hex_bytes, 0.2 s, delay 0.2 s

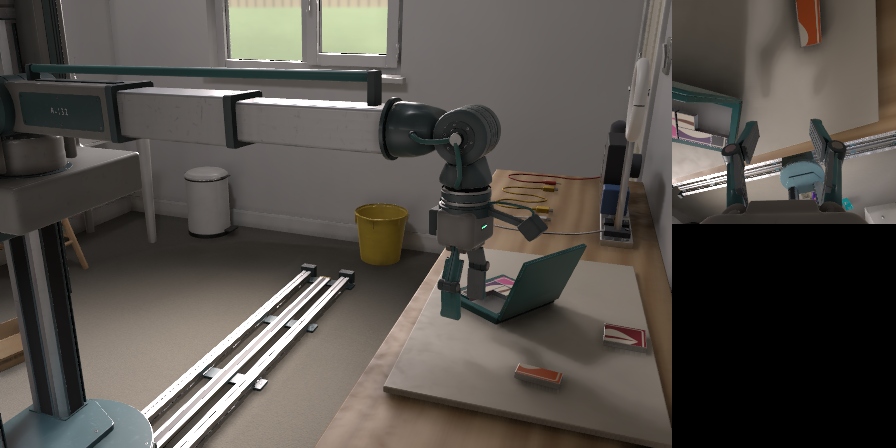R 175 371 769, 4 100 -3, -61 0 -79, 64. Base. Camera 440, 0 32 95, 100 0 0

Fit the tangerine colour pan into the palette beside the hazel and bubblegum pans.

9C17278637D47D4D25540800800800
